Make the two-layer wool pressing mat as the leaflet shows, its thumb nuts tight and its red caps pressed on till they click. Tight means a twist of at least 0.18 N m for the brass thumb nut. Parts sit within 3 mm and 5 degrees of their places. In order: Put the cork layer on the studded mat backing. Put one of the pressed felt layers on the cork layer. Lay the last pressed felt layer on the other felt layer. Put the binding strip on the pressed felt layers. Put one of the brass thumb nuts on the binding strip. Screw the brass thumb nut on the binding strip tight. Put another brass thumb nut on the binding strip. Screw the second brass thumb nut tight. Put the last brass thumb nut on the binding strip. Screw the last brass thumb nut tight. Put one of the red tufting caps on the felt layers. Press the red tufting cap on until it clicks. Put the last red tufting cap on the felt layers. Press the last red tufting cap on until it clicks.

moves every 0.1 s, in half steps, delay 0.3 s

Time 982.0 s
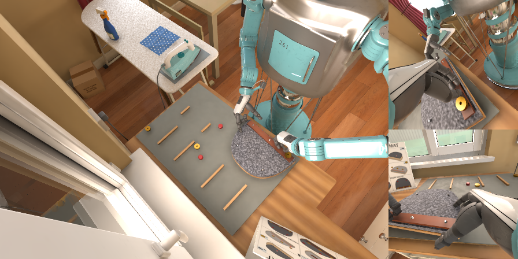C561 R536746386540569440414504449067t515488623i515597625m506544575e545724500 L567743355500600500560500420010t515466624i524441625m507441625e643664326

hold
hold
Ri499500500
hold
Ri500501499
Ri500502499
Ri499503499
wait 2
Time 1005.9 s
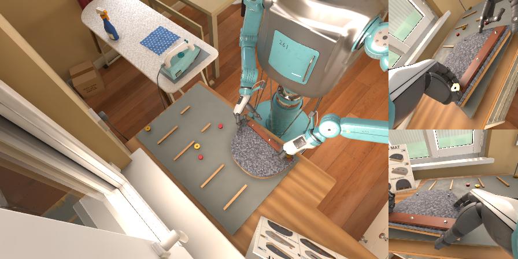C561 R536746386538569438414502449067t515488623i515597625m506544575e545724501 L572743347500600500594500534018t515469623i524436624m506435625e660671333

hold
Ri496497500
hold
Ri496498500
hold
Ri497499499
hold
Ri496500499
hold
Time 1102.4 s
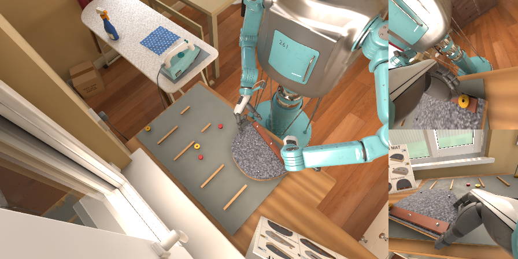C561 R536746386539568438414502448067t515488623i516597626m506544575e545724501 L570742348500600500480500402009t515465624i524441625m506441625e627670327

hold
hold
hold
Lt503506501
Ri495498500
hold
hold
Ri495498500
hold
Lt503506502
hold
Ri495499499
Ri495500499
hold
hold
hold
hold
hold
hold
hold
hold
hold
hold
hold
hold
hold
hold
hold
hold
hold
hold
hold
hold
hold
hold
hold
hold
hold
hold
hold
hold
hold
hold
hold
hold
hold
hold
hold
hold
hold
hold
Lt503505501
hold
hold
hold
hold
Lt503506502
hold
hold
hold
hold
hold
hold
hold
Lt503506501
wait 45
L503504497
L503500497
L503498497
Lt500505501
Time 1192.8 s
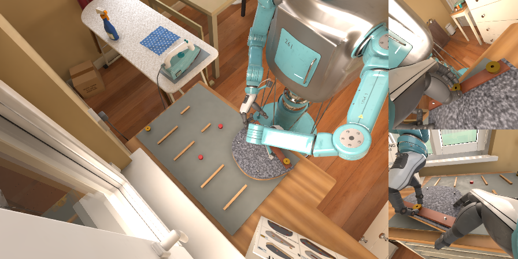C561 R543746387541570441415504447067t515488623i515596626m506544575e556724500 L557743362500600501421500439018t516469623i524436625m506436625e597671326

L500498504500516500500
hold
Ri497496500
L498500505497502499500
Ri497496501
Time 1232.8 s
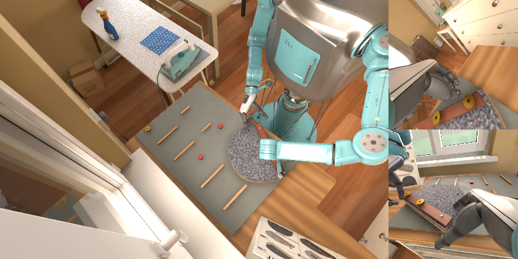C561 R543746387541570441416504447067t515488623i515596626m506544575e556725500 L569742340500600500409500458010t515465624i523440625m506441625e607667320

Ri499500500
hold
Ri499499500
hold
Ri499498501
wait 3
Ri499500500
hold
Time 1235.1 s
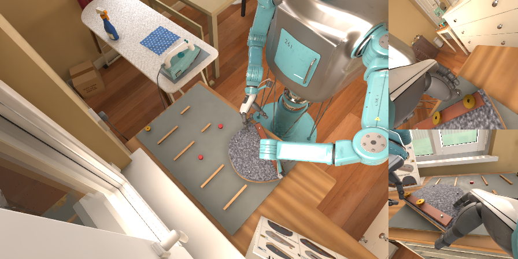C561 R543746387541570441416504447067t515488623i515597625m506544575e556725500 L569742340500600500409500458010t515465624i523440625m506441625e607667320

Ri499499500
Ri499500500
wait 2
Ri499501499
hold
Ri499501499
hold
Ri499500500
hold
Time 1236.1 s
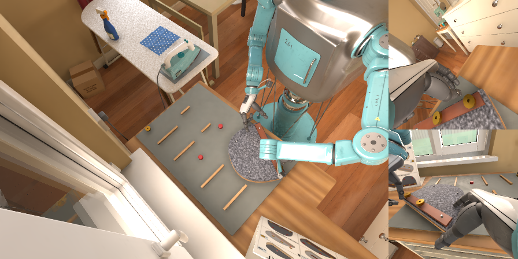C561 R543746387541570441416504447067t515488623i516597626m506544575e556725500 L569742340500600500409500458010t515465624i523440625m506441625e607667320

Ri499499501
Ri499498501
hold
hold
Ri499500500
Ri499501499
hold
Ri499502499
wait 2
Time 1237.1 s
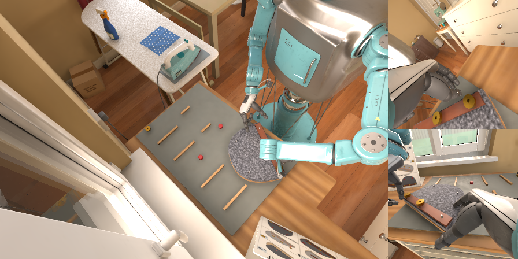C561 R543746387541570441416504447067t515488623i515596626m506544575e556725500 L569742340500600500409500458010t515465624i523440625m506441625e607667320

Ri499500500
hold
hold
hold
Ri500499500
hold
hold
Ri499499500
hold
Ri499498500
hold
Ri499498501
Ri499497501
hold
hold
hold
Ri499498500
Ri499499500
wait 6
Ri500499500
hold
hold
Ri499500500
hold
hold
Ri499499500
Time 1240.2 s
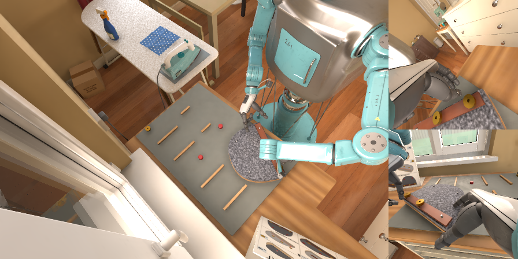C561 R543746387541570441415504447067t515488623i516596626m506544575e556725500 L569742340500600500409500458010t515465624i523440625m506441625e607667320

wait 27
Ri500498500
hold
Ri499498500
hold
Ri499498501
hold
Ri499497501
Ri499498500
hold
Ri499499500
Ri499500500
hold
hold
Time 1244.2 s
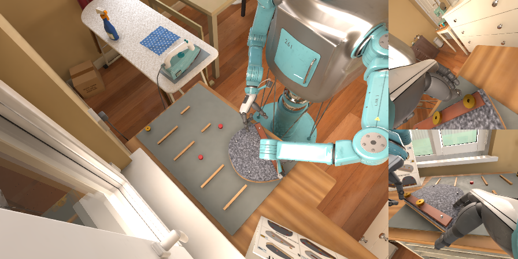C561 R543746387541570441416504447067t515488623i515595626m506544575e556725500 L569742340500600500409500458010t515465624i523440625m506441625e607667320

Ri499500500
Ri499501499
hold
Ri499502499
Ri499501500
hold
Ri499500500
hold
hold
hold
hold
Ri500499500
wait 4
Ri499499500
Ri499498501
hold
hold
hold
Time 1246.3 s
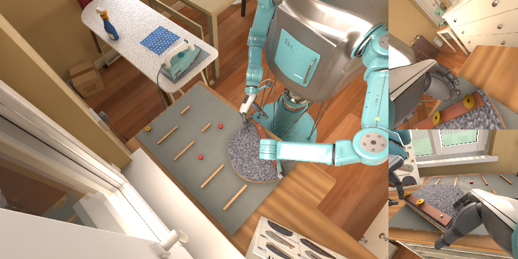C561 R543746387541570441415504447067t515488623i516596626m506544575e556725500 L569742340500600500409500458010t515465624i523440625m506441625e607667320

Ri499499500
Ri499500499
Ri499501499
Ri499501499
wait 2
Ri499500500
Ri499499501
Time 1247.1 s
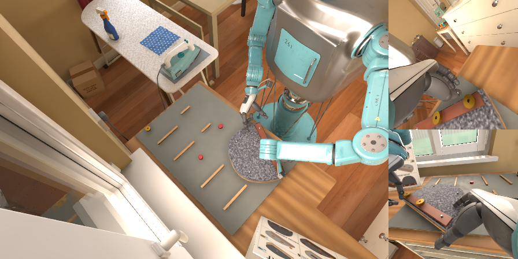C561 R543746387541570441416504447067t515488623i516596625m506544575e556725500 L569742340500600500409500458010t515465624i523440625m506441625e607667320

hold
Ri499498500
Ri499499500
hold
Ri499500500
hold
R500496500 L500496500
R500488500i499501499 L500490500
R499476498i499502499 L494482496500494500500t500506500i500495500m500494500
R499468498i500508498 L485478487500480500500
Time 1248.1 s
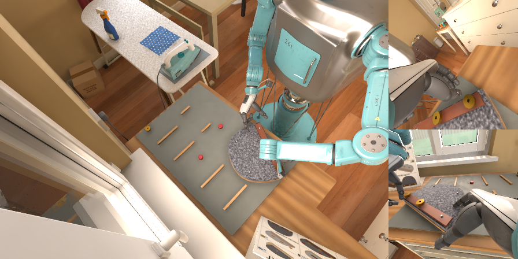C561 R543746387541570441416504447067t515488623i516596626m506544575e556725500 L569742340500600500409500458010t515465624i523440625m506441625e607667320

R499464498i501509498 L474482477500466500500
R499462498 L464494468500462500500t500507500i500493500m500493500
R500464500 L465502470500450500500t500510500i500490500m500490500
R500472500e481498493 L481504482500426500500
R500482500e479498496 L496502495498408501500e553498485
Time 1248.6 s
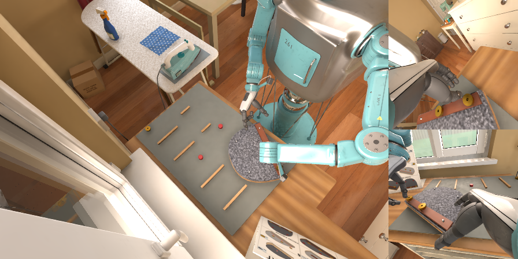C561 R543740387541570441415504447070t515488623i515603624m506544575e556725498 L566738338500600500416500446020t515471624i523436625m506435625e607666320

R500492500e487498499 L502500499498402501500
L500498500500400500500
L500500500501400502500
L503500501501400502500
L503500501501400502500e592482496
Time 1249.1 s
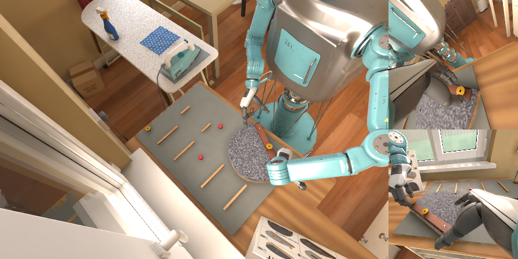C561 R543734387541570441415504447071t515488623i515605624m506544575e552724497 L561738334500600499468500405040t515480624i523426625m506426625e615667318

L501500502501400502500
L501500502500402500500
L503500501498408501500
L501500502499420503500
L500498504501432502500
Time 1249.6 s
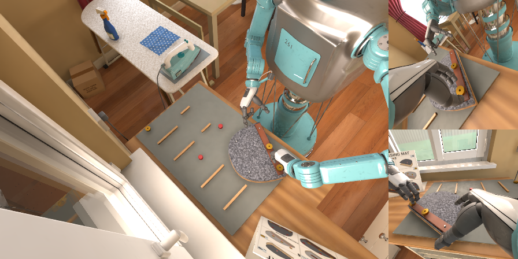C561 R543734387541570441416504447071t515488623i515605624m506544575e552724497 L561738333501600500556499417040t515481624i523426625m506426625e637664316

L500500504501436502500
L501500502501434502500e526508508
L501500502501432502500e522522510
L500500500500428500500e514536511
L497500499500416500500
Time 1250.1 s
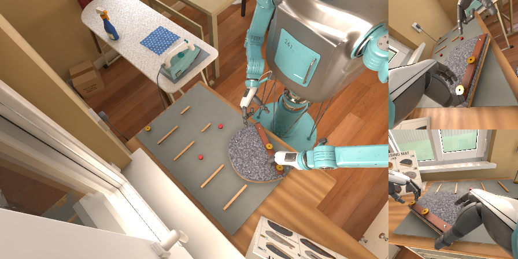C561 R543734387541570441416504447071t515488623i515605624m506544575e552724497 L561738334501600500596499474040t515481624i523426625m506426625e649661318

L497498499498404501500
L497496499496400502500
L499502498498406501500
L499514498498428501500
L500524500498454501500
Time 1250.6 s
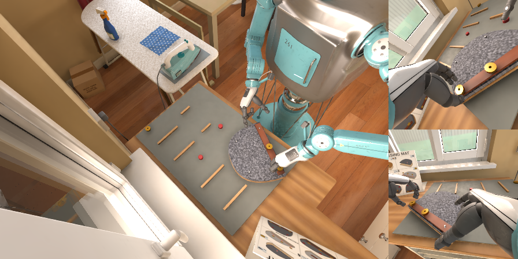C561 R543733387541570441416504447071t515488623i515605624m506544575e552724497 L561738334501600501590499543040t515481624i523426625m506426625e650669320

L500524500499478498500
L501518502
L503510507
L508504512
L508500514
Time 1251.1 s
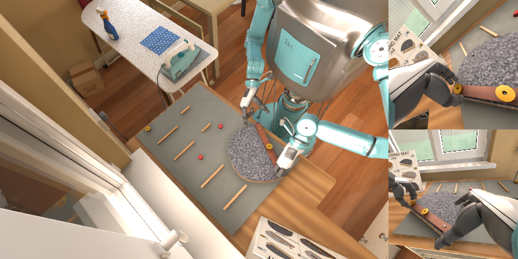C561 R543734387541570441416504447071t515488623i515605624m506544575e552724497 L561742334500600500554500584040t515481624i523426625m506426625e640681322

L510500513
L512502517m500501500
L513500520
L513500525i500502500
L514500527m501502500
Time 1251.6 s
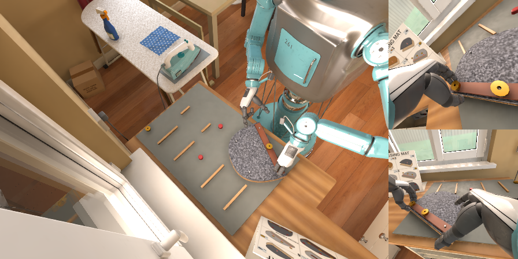C561 R543734387541570441416504447071t515488623i515605624m506544575e552724497 L563743336500600500554500584041t515481624i524425625m506425625e640682323

L515500528
L513500529i500503500
L511500530
L511502530m500502499
L509500531e492508501
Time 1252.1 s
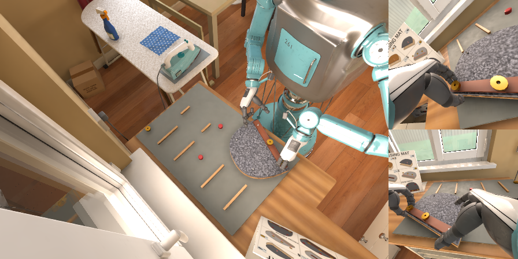C561 R543734387541570441416504447071t515488623i515605624m506544575e552724497 L567743342500600500553500584041t515481624i524425625m507425626e641684324

L508500527500500500500i500502500
L507500525
L506500524
L505500520i500501500
L502500514m499501500
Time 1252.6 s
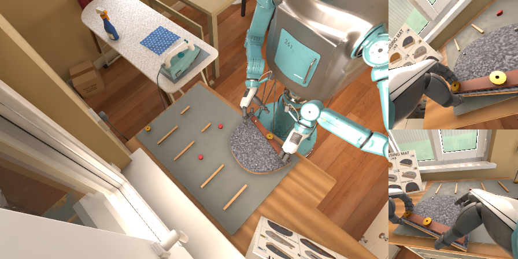C561 R543734387541570441416504447071t515488623i515605624m506544575e552724497 L569743350500600500554500584039t515481624i524427625m507426625e640686325

L498498505
L494492496
L494478492i500501500
L491466484i500499500e493476485
L482458469m501499500e491466480
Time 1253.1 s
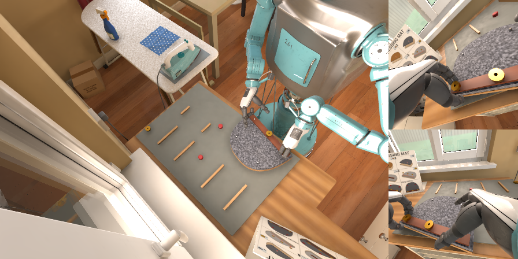C561 R543734387541570441416504447071t515488623i515605624m506544575e552724497 L570743354500600500554500584039t515481624i524427626m506426625e638689326

L475460459e494466483
L482476471
L493492490
hold
hold
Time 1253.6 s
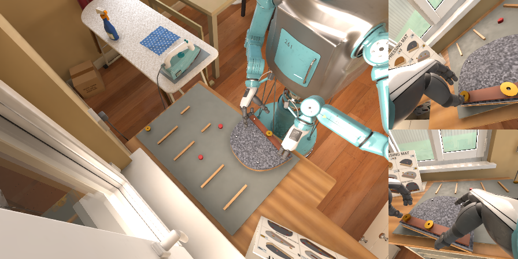C561 R543734387541570441416504447071t515488623i515605624m506544575e552724497 L566734348500600500554500584039t515481624i524426626m506426625e637683323

hold
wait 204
B500499502
B498497510
B497495522
B495492535
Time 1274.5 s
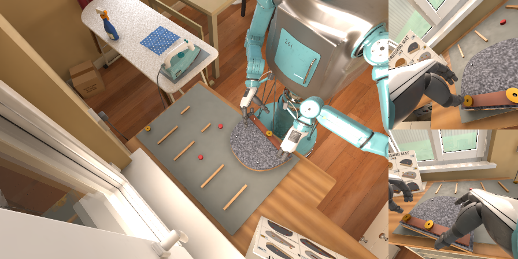C561 R543734387541570441416504447071t515488623i515605624m506544575e552724497 L566733347500600500554500584040t515481624i524426626m507426625e637682322

B493489546
B492486555
B491484562
B491482568
B490481572
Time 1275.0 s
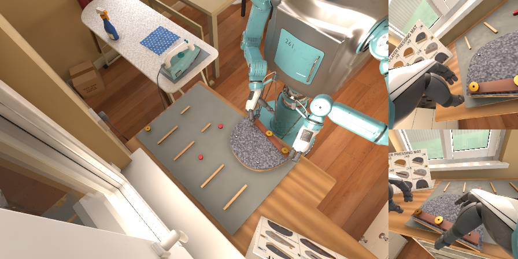C561 R551734384548570446423504437071t515488623i515605624m506544575e548724495 L578733347500600500543500590040t515481624i524426626m507426625e649682330

B490481575
B490481575
B491481572
B491483567
B492485561
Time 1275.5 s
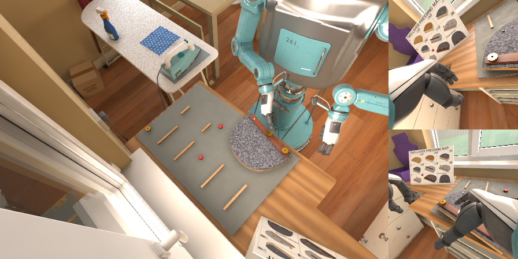C561 R569734381560570461443504418071t515488623i515605624m506544575e536724488 L605733353500600500517500599040t515481624i524426626m507426625e678682355

B492487553
B494489543
B495492532
B497495521
B499498509
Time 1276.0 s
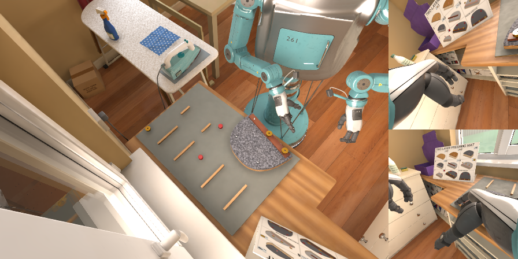C561 R585734383568570477464504407071t515488623i515605624m506544575e527724478 L627733365500600500493500600040t515481624i524426626m507426625e697682385

hold
hold
B500500501
hold
hold
